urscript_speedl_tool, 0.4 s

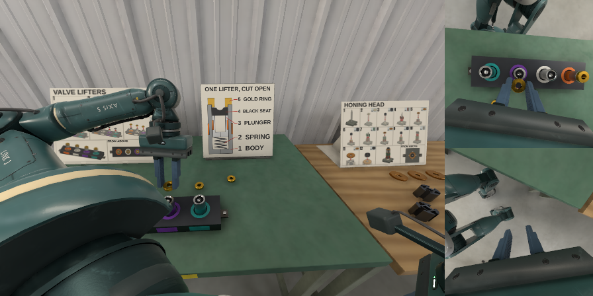R 248 319 38, 0 100 1, 78 0 62, 30. L -136 276 265, -4 94 -34, -99 0 12, 28. Base. Head 42 33. Camera 385, 0 54 84, 100 0 0

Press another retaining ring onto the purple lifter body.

speedl(in_tool([0.000, 0.000, 0.000, 0.00, 0.00, 0.00]), a=5) # right
rq_move(186) # right
speedl(in_tool([0.035, -0.001, 0.033, 0.00, 0.00, 0.00]), a=5) # left
rq_move(255) # left
set_base([0.000, 0.000, 0.000])
set_head([0.00, 0.00])
